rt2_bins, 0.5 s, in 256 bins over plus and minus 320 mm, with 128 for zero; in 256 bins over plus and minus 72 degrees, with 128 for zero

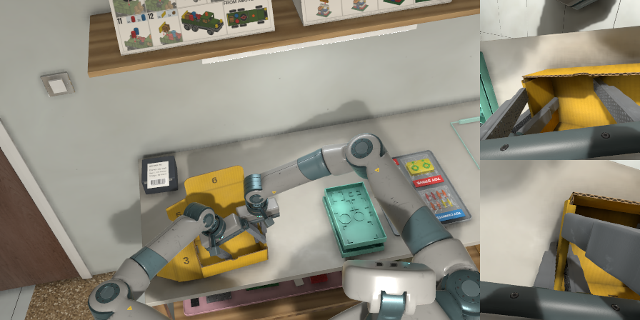R 638 -2 19, 0 0 -100, 14 99 0, 12. L 592 65 64, -6 -46 -88, 15 87 -47, 116. Base. Camera -236 334 1473, 63 -21 -75, -40 -91 -7

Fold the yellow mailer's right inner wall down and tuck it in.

0 128 128 128 128 128 128 230 128 128 127 128 128 128 31 128 128 128
